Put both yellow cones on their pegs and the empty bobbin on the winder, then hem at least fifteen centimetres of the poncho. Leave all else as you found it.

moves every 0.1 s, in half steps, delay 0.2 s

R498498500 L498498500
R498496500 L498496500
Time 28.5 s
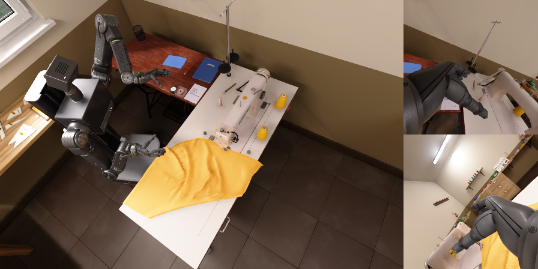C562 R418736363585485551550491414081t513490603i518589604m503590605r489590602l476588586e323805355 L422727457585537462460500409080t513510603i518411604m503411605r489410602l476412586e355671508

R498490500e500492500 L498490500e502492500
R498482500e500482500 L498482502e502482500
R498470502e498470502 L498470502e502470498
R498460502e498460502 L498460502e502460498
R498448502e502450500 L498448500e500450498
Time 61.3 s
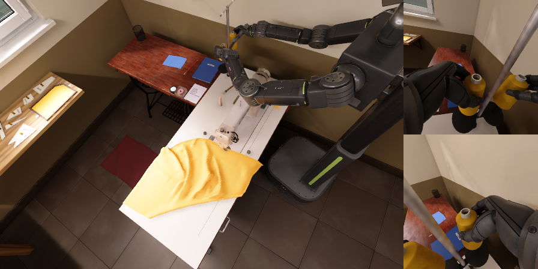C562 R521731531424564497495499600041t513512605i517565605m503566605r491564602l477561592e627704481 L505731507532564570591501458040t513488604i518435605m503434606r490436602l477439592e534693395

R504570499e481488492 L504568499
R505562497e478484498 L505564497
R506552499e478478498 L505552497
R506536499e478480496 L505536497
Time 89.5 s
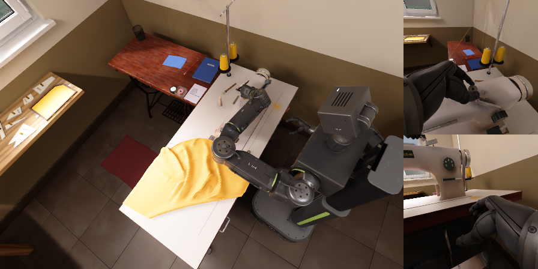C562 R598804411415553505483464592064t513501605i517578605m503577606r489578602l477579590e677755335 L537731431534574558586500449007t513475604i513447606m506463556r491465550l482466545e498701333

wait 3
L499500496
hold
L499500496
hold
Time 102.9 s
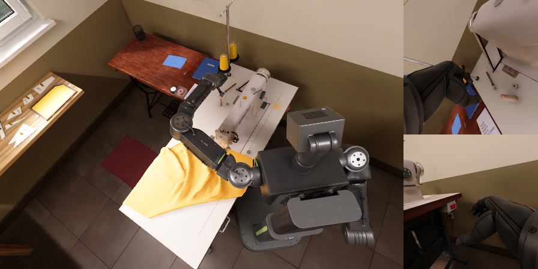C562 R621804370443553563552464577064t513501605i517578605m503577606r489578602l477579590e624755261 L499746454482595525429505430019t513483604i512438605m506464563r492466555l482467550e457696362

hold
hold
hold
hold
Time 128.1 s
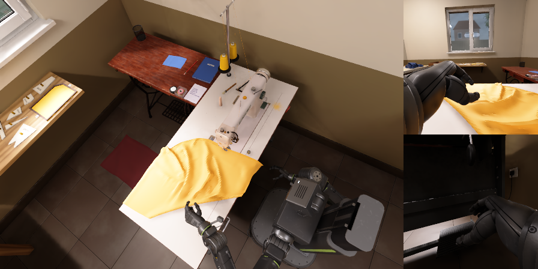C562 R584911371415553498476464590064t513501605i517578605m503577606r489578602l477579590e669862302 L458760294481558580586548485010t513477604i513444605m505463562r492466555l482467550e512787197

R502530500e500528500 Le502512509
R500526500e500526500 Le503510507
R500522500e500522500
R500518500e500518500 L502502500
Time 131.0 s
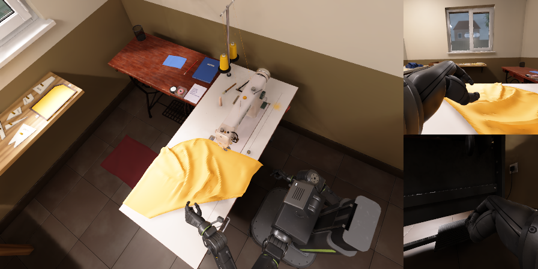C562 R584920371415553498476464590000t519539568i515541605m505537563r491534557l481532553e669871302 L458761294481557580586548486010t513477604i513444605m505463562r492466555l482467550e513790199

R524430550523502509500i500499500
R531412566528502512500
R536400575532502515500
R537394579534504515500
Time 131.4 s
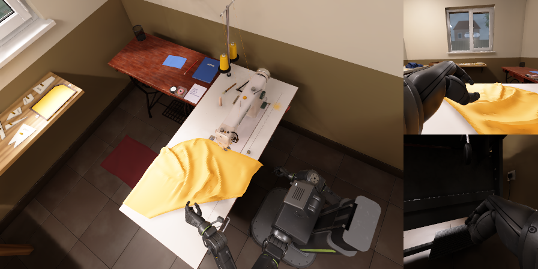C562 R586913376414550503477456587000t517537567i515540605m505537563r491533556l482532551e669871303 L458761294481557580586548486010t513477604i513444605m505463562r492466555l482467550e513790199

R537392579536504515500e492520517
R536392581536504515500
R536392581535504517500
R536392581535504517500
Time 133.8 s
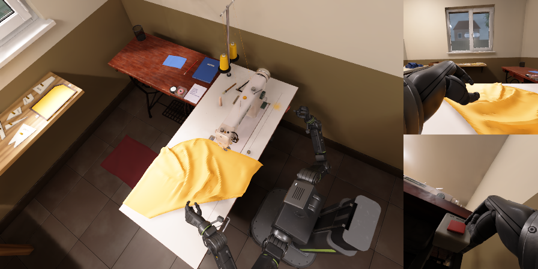C562 R617818448406485532518402505000t517537567i515539604m505537563r491533556l482532551e662880370 L458761294481558580586548486010t513477604i513444605m505463562r492466555l482467550e513790199

R500498500
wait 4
R498498498
hold
hold
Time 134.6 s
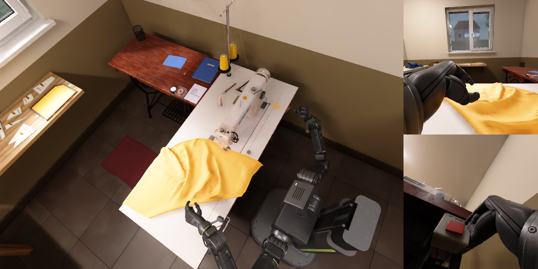C562 R617817449407485532518402505000t517537567i515539604m505537563r491533556l482532551e661880371 L458761294481558580586548486010t513477604i513444605m505463562r492466555l482467550e513790199

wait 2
R502498500 L500498500
Re498510508 Le501504506
Re500518510 Le502508511
R500498498e505524513 L500498498e505514513
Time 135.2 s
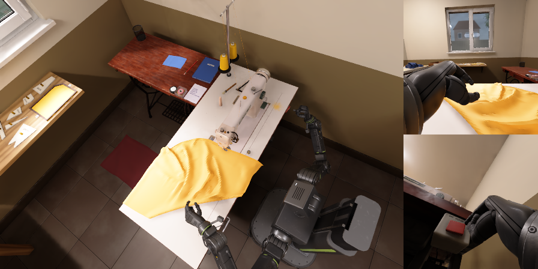C562 R617817449407485532518402505000t517537567i515539604m505537563r491533556l482532551e661880371 L457761294481558580586548486010t513477604i513444605m505463562r492466555l482467550e513790200

Re509524514 Le505516515
Re509524514 Le505518517
Re509522514 L502498498e505516517
R500500500 Le503514513
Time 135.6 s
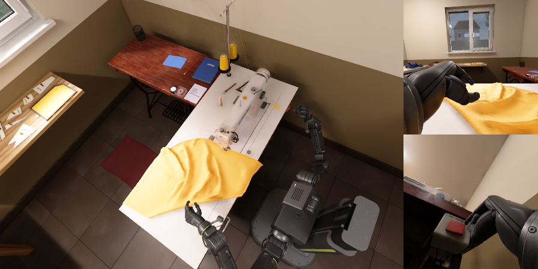C562 R617817449407485532518402505000t517537567i515539604m505537563r491533556l482532551e662884373 L457761294481558579586548485010t513477604i513444605m505463562r492466555l482467550e513793202

L502500498
hold
R500498498
hold
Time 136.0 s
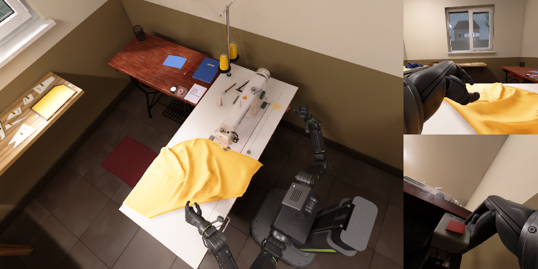C562 R616817449407485532518402505000t517537567i515539604m505537563r491533556l482532551e663886374 L458761294481558579586548485010t513477604i513444605m505463562r492466555l482467550e514794204

hold
R491498506502500500500
R479498514
R469498520
R467498522
R469498520
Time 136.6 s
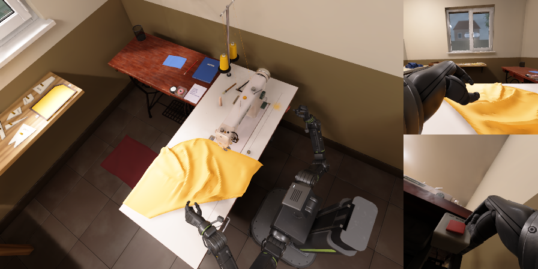C562 R615817450407484532518402505000t517537567i515539604m505537563r491533556l482532551e662886375 L458761294481558580586548486010t513477604i513444605m505463562r492466555l482467550e514795204

R472498517
R479498512
R482500510
hold
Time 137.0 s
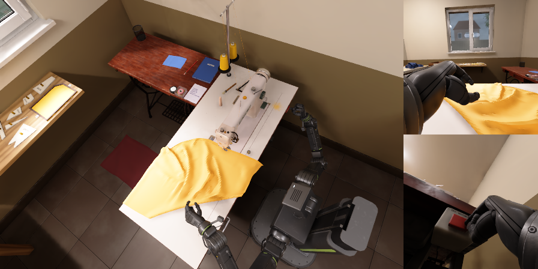C562 R610817453407484532518402504000t517537567i515539604m505537563r491533556l482532551e660885379 L458761294481558580586548486010t513477604i513444605m505463562r492466555l482467550e514795204

R486502507 L498502502
R496502499
R508504491
R517518475496502497500i499503501
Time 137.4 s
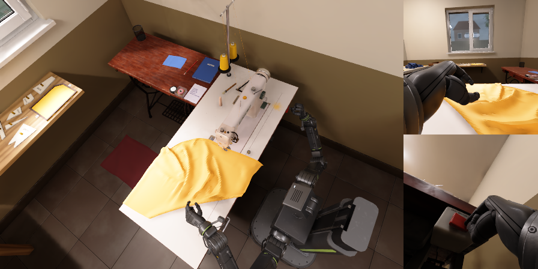C562 R610817453407483532519402504000t517537568i515537604m505537563r491533556l482532551e659885380 L458760294481557580586549486010t513477604i513444605m505463562r492466555l482467550e514795204

R523534460491504494500i499503501
R499564457484504489500i500502501
R467588463479506485500i500501500 L502498498
R436604473475506483500i500499500 L511500504
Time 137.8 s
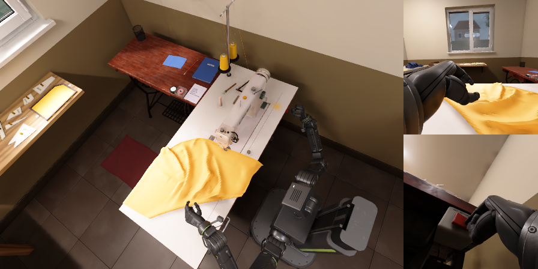C562 R612820450407487534517402507000t517537567i514541605m505537563r491533556l482532551e663888372 L457761294481558579586548486010t513477604i513444605m505463562r492466555l482467550e514795203

R422612480473508482500 L522502511498500500500
R416612483473506482500 L537502520
R413612484473506482500 L548504526496500501500
R413612484473506482500 L560506535496500501500
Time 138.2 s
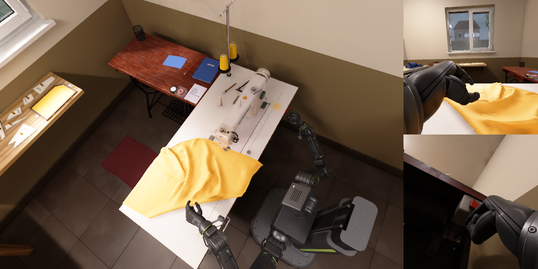C562 R602838446408500538508402520000t517537567i514541605m505537563r491533556l482532551e664892363 L459761295481558579586548485010t513477604i513444605m505463562r492466555l482467550e514794204

R413612484473508480500 L569508541494500501500
R413612484471508480500 L577510544494500501500
R413612484471508480500 L581512545492500500500
R414612482471506480500 L581514545
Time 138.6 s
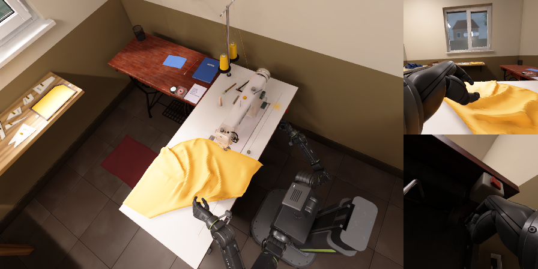C562 R588856443410515541500406535000t517537567i514540605m505537563r491533556l482532551e664894358 L469762301481560578586548484010t513477604i513444605m505463562r492466555l482467550e518790204

R416612483473506480500 L580516547494500499500
R416612483473506480500 L580518547494500499500
R416614483471508480500 L578518547492500500500
R416614481471508482500 L579522545492500500500
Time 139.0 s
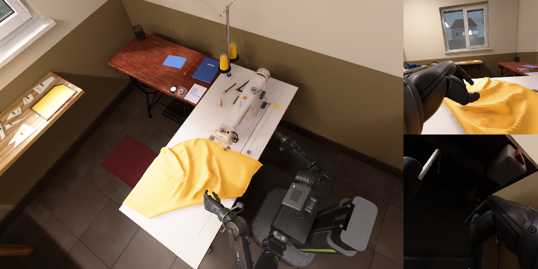C562 R574875441414531541492413549000t517537567i514540605m505537563r491533556l482532551e661897358 L482765309480563575586548483010t513477604i513444605m505463562r492466555l482467550e523785206

R417614479471508480500e467516522 L579524545494500501500e529468526
R417612479471508480500e462518525 L577528544494500499500e529470528
R417612479471508480500e457518528 L576532546494500499500e529468528
R417612479471506482500e448520526 L575536544494500499500e524470532
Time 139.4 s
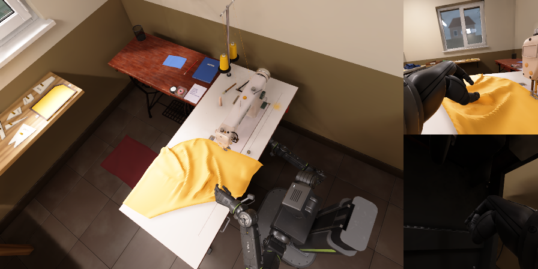C562 R562892438419544539487422561000t517537567i514540605m505537563r491533556l482532551e656899359 L493768315480565573586547482010t513477604i513444605m505463562r492466555l482467550e527780209

R419614477471506482500e440522522 L571538543494500501500e514474533
R419614477471506480500e433524519 L565544540494500501500e503480535
R417614477471508480500e425524515 L560546537e492484537
R417612477473508480500e418524512 L552550533496500499500e491488533
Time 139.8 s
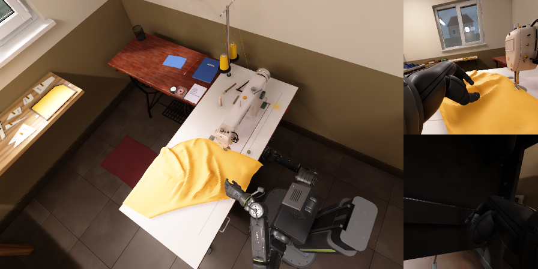C562 R547914434427560534482436575000t517537567i514540605m505537563r491533556l482532551e645904363 L506774324480568570586546480010t513477604i513444605m505463562r492466555l482467550e531774216

R417612475473508482500 L545550528e489490532
R415612474473506482500 L536550522496500499500e486494530
R415610476473506482500 L529546518e487494526
R415608478473506482500 L522542513
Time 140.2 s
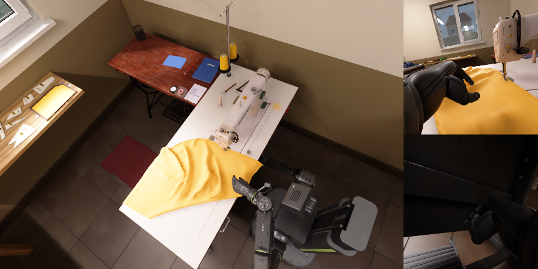C562 R535931431434570528480448583000t517537567i514540605m505537563r491533556l482532551e635908364 L514782329479570569586546480010t513477604i513444605m505463562r492466555l482467550e530773220

R416604481475506483500 L516540509
R421594486479506485500 L513534507e493498513
R430580494482504486500 L509530506e487502512
R441560500487502491500 L505522503e481506512
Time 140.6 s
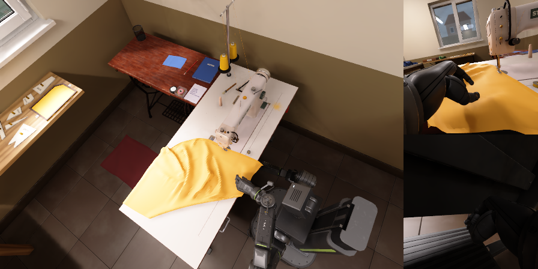C562 R521950427442580519479463591000t517537567i514540605m505537563r491533556l482532551e617910364 L518789332479570568587546479010t513477604i513444605m505463562r492466555l482467550e528772223

R454540505491502494500 L504516503e480506510
R470522506 L502508500
hold
hold
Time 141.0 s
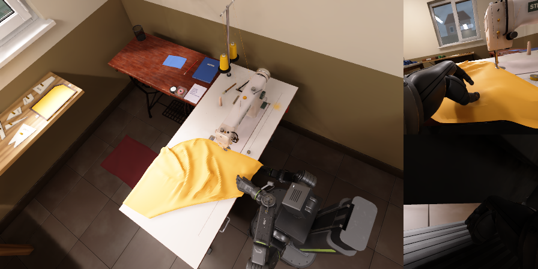C562 R511962426447584513478472594000t517537567i514540605m505537563r491533556l482532551e602909364 L519793333479570568587545479010t513476604i513444605m505463562r492466555l482467550e526772225

hold
Lt498503501
hold
R500508500 L500504500t497504501
R500524500 Lt497504501
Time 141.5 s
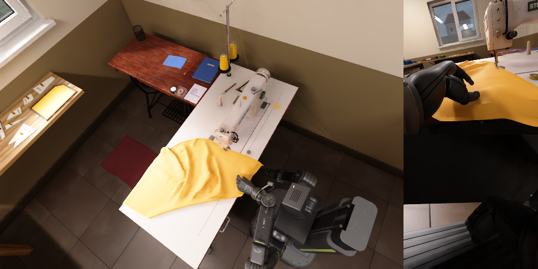C562 R509963426448585512479473594000t517537567i514540605m505537563r491533556l482532551e599908364 L519794333480570568587545479009t514475604i513444605m505463562r492466555l482467550e525773226

R500540500
R500550500 Lt496505501
R502548500 Lt496506501
R503546496e464490497 L497504504
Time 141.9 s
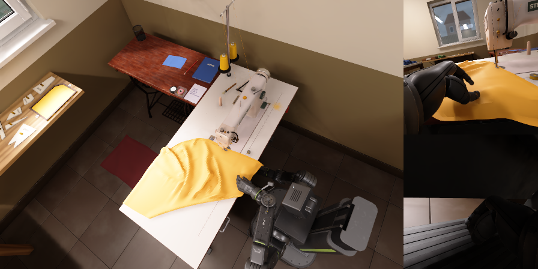C562 R509967427448584513479473594000t517537567i515539604m505537563r491533556l482532551e595908363 L519794332480570568587545479008t514475604i513444605m505463562r492466555l482467550e525773226

R504542493e473492501 L495504505t495507501
R504534493e484494501 L491504506
Ri500502501 L489504506t495508501
L486506507t494508501
